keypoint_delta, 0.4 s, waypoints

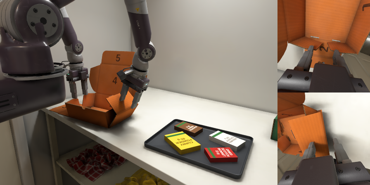R -45 260 793, -32 93 21, 79 38 -49, 50. L -289 272 954, 2 100 3, -55 3 -83, 55. Base. Camera 362, 0 27 96, 100 1 0

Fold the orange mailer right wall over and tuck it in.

R478504519490497505507505493 L504513505498496498479505474 B500500500
